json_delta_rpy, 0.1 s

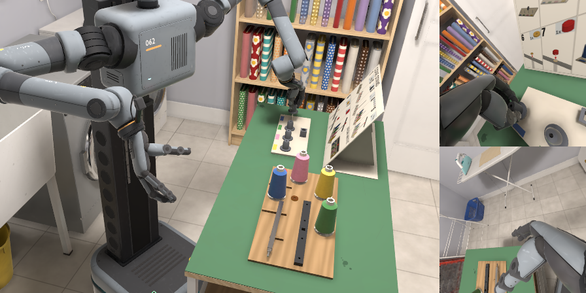R 457 -287 292, 63 62 -45, 26 -72 -64, 96, tips 17 -13 122, 29 106 123, 6 107 125, -18 107 121. L 263 583 80, -1 -1 -100, -5 -100 2, 16, tips 17 -31 123, 25 -64 124, 6 -62 124, -14 -43 57. Base. Camera 1055 -880 916, -53 66 -54, 76 65 4

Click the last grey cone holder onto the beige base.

{"left": {"position": {"x": -0.2, "y": 0.3, "z": -1.2}, "rotation": {"roll": 0.5, "pitch": -0.1, "yaw": 0.0}, "grip": 0.01}}
